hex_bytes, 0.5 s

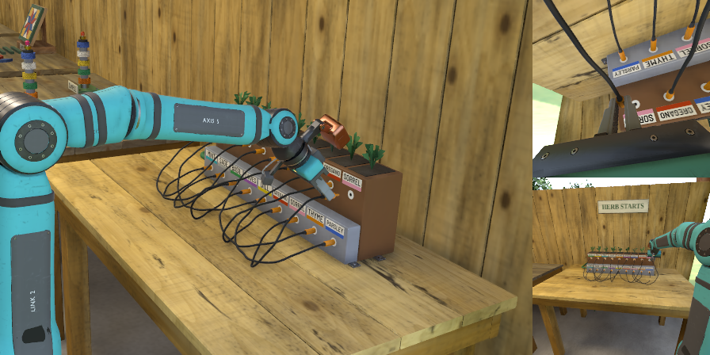R 168 544 1492, 60 75 28, -43 0 90, 12. Base. Camera 1547, 2 32 95, 100 -5 0

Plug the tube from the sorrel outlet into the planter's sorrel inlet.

71888B99074E7F773CFFF800800800
